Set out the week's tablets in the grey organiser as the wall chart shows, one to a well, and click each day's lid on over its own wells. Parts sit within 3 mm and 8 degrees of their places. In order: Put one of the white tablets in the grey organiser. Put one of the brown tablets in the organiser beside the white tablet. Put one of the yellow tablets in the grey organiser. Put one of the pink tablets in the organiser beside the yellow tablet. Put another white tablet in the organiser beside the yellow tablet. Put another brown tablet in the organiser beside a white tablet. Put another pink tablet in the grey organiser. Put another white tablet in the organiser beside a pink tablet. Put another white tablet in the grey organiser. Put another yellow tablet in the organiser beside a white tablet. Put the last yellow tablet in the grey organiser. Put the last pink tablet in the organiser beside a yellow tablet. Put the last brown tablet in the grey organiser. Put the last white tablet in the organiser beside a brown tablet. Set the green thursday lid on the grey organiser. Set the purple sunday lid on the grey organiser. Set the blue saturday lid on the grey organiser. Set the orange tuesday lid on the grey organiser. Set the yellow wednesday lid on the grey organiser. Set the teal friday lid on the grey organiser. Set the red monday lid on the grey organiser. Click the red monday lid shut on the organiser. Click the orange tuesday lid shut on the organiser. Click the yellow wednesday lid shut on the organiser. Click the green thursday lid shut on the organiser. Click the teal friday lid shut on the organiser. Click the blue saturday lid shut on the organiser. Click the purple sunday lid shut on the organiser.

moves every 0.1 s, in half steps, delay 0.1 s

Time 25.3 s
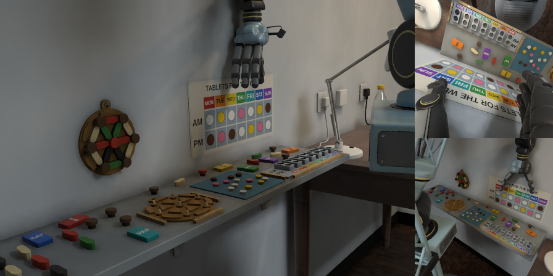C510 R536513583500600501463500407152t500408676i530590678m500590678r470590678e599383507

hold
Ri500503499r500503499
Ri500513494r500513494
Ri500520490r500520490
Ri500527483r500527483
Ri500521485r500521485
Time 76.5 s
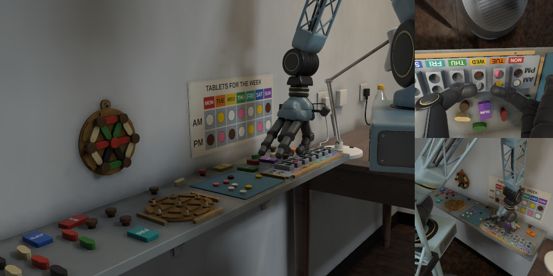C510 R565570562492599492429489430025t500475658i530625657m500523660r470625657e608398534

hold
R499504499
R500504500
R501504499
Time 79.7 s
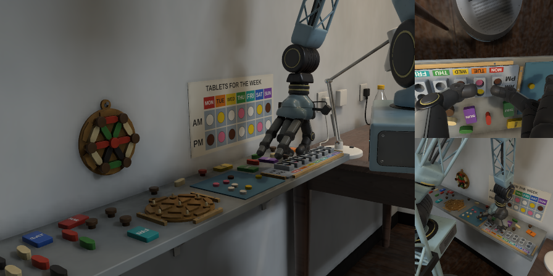C510 R562567550492599492430489430024t500475658i530625657m500523660r470625657e605393526

R435498460497460500500
R414498447497446500500
R405500442499440501500
R403500442499440501500
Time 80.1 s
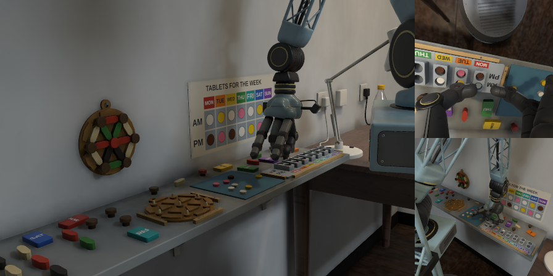C510 R547566540495599489457488411024t500475658i530625657m500523660r470625657e596394527

R403500442499440501500
R403500439499440501500
R404500440499440501500
R404502440497440500500
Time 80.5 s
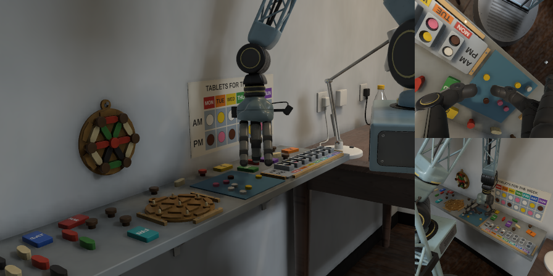C510 R526566527500599488500488401024t500475658i530625657m500523660r470625657e583398528

R405508442497440500500
R411516445497444500500
R431520456499456501500
R455520472499472501500
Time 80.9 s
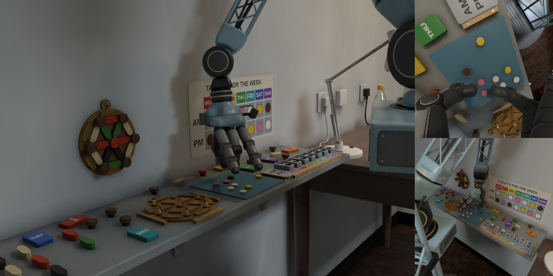C510 R507568515507599487541486410024t500475658i530625657m500523660r470625657e568407531

R479512487499486501500
hold
R500500500
R500500500501502501500
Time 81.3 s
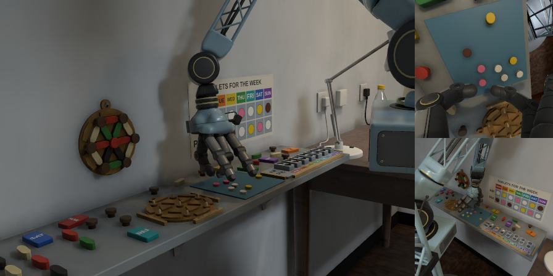C510 R503570513508599487550485415024t500475658i530625657m500523660r470625657e565409533

hold
hold
R503516500
R503532500
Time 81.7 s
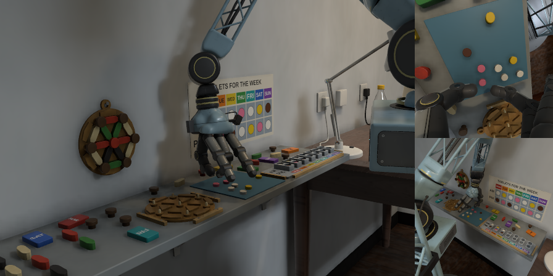C510 R502570513507599488549486414024t500475658i530625657m500523660r470625657e565409532

R501532499
R500520500
hold
R500502500
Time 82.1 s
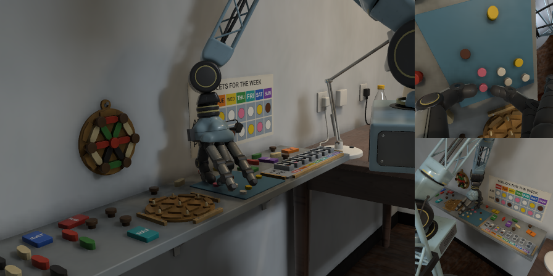C510 R503576513507599488549486414024t500476657i530625657m500523660r470625657e562412534

hold
Rt500499501
Rt500501501m500498500
Rt500504501m500495500
Rm500495500
Rt500504501m500495500
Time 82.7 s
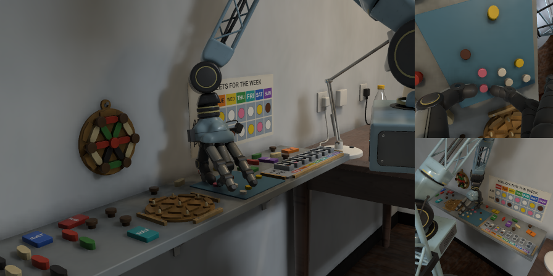C510 R503576513507599488549486414021t500477657i530625657m500521660r470625657e562412533

Rt500503500m500495500
Rt500503500m500495500
Rt500503500m500495500
Rt500499500m500499499
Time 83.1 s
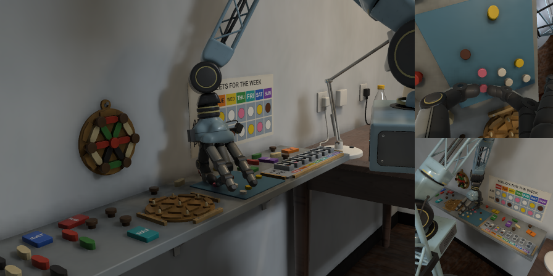C510 R503576513507599488549486414011t500481658i530625657m500515661r470625657e562412533

Rt500501499i500496503m500496498r500496504
Ri500493506m500496497r500493506
R500500500t500502499i500493506m500495498r500493506
R500494500i500492506r500493505
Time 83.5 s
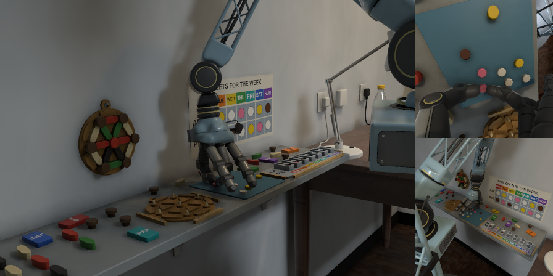C510 R503576513507599488549486414010t500481658i530621660m500514660r470621660e562412533

R503484503i500492506m500496498r500494505
R514472511i500493505r500494504
R530464524500504500500i500494504r500495504
R549460541500506500500r500498501
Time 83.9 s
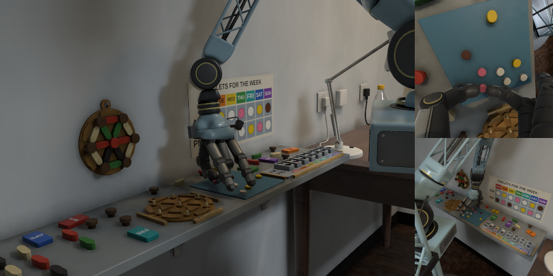C510 R505572514507599488549486414010t500481658i530611668m500514660r470612667e567408533

R565462557500508500500i500497502r500498501
R575476564500508500500i500497502r500502499
R576492562500508500500
R573500562500508500500
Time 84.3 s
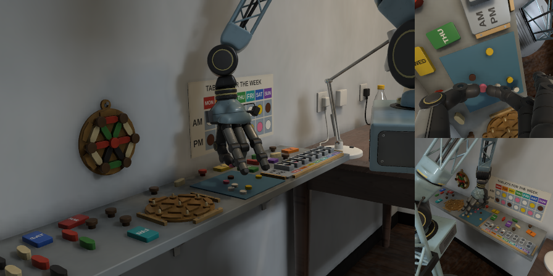C510 R519566526506599488544487411010t500481658i530607670m500514660r470608670e583402534

R573500562500508500500
R575500564501508499500
R575500561501508499500
R575500561501508499500
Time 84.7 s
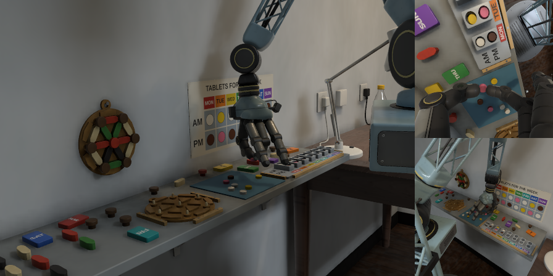C510 R533566538505599488539487409010t500481658i530606671m500514660r470612668e593401536

R576500562500508500500
R575500564500508500500
R573500562503510500500
R572500561503510500500
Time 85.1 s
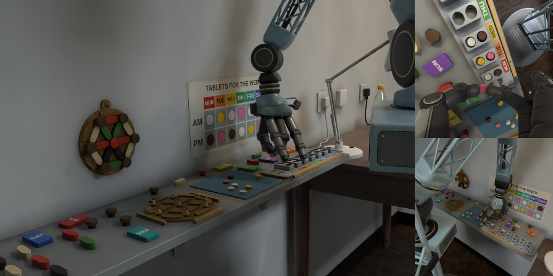C510 R549566551504599488534487407010t500481658i530606671m500514660r470612668e606401537

R573500562501508499500
R573500562501508499500
R568502557501508499500
R552508544
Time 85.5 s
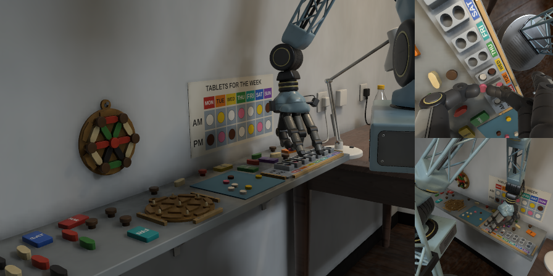C510 R566566566503599489527488404010t500481658i530606671m500514660r470612668e620402539

R535516530500504500500
R517512514
hold
hold
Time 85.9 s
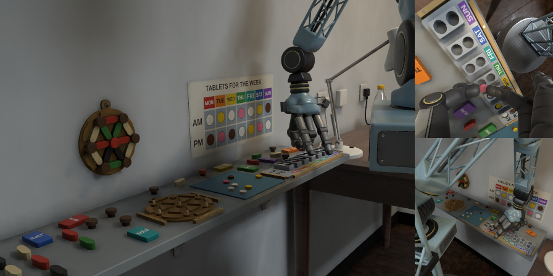C510 R573568572503599488525488404010t500481658i530606671m500514660r470612668e623404540

hold
R500510503
R500518503
R499518501i500501499m500497499r500503498
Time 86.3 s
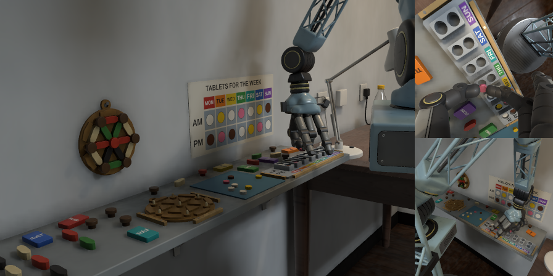C510 R573569572503599488525488404010t500481658i530606671m500514660r470612668e622405542

R500512500
Ri500502498r500503497
R500502500r500502498
Ri500502499r500501499
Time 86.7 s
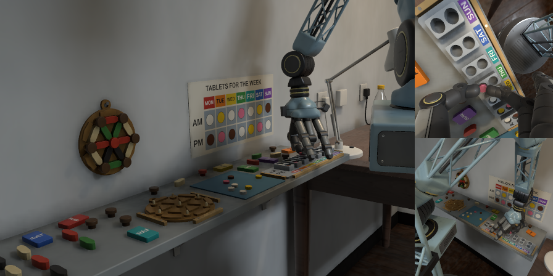C510 R573571572503599488525488404010t500481658i530607670m500514660r470614666e622406543

Ri500502499r500497502
hold
Rm500498499r500498501
Rt500501500m500499500r500501499
Rt500499500m500501500r500503498
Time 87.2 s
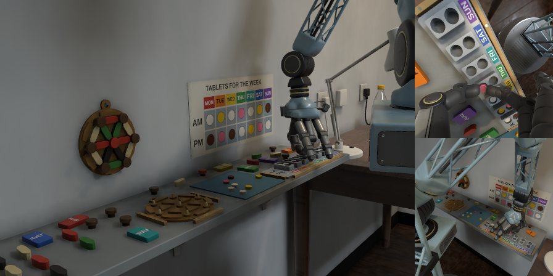C510 R573571572503599489525488404010t500481658i530609669m500514660r470612667e622406543

hold
Rt500498500m500501500
Rt500498500m500502500
Rt500496500m500504500
Rt500494500i500505497m500508500r500503498
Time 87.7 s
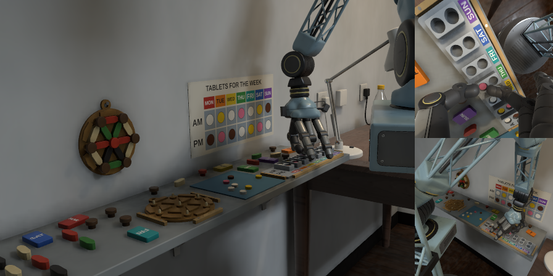C510 R573571572503599489525488404013t500479658i530609669m500516660r470615665e622406543

Ri500510493m500506500r500506495
Rt500498500i500511492r500507494
Ri500509493r500506495
Rt500501500i500506495r500505496
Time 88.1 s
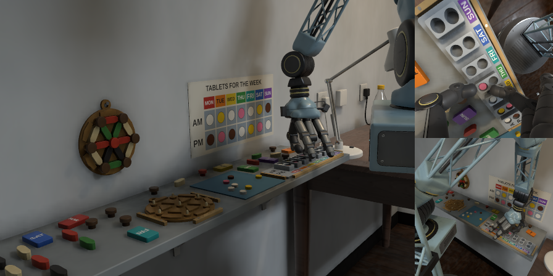C510 R573572572503599488525488404024t500474658i530619662m500522660r470621660e622406543

R500498500i500504497
R500490500
R497480497i500501499
R487474484500494500500i500501499
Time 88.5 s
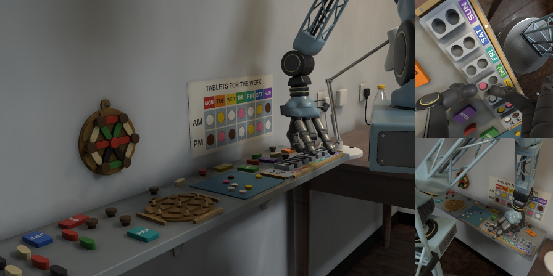C510 R573570572503599489525488404024t500475658i530623658m500522661r470625657e622405542

R472474466500484500500i500502498
R451482445500474500500
R435494426500468500500
R427500418500464500500i500503497
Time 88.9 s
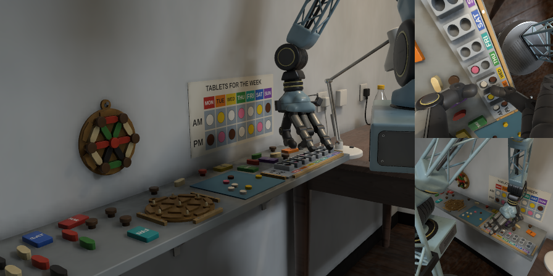C510 R563566561505599490540488409024t500475658i530623659m500522661r470625657e616401538

R427500415499464499500
R427498415497464500500
R427500418497464500500
R428500416497464500500
